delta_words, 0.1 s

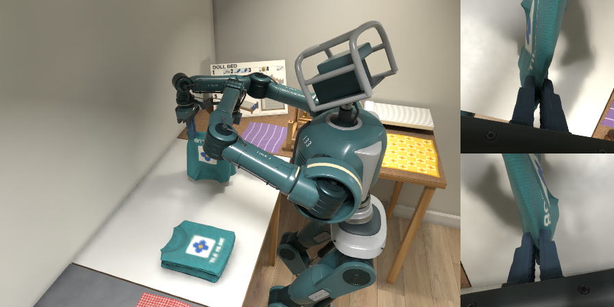R -167 700 1106, 10 99 -4, -28 -1 -96, 7. L -40 698 1072, -18 98 7, 26 -2 96, 8. Base. Camera 1732, -2 59 81, 100 3 0

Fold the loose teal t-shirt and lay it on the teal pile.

R right 1 up 4 close 1 L up 4 tipright 1 close 2 B500500500
